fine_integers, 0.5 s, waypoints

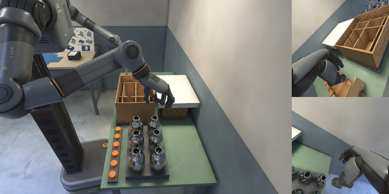R 478 -403 446, -1 0 -100, 90 -44 0, 62, tips 17 8 123, 27 86 125, 6 86 124, -13 40 67. L 430 377 245, -1 0 -100, -79 61 1, 22, tips 17 -28 124, 25 -66 124, 6 -66 124, -13 -40 66. Base. Camera 333 -850 832, 17 77 -61, 98 -21 1
47790,-40296,44608,26611,16690,-114,6165,1698,780,12316,2714,8605,12473,560,8585,12445,-1312,4036,6653,42981,37703,24474,13874,-28119,-44,2186,1682,-2756,12372,2524,-6594,12447,560,-6591,12435,-1310,-4009,6646,0,0,0

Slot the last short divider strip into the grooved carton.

47785,-40343,44597,26609,16686,-113,6162,1709,773,12313,2705,8611,12469,560,8589,12423,-1314,4036,6664,42566,44502,21983,20167,-24081,-23,2170,1685,-2798,12370,2483,-6509,12447,560,-6592,12431,-1320,-3995,6639,-17,2,1
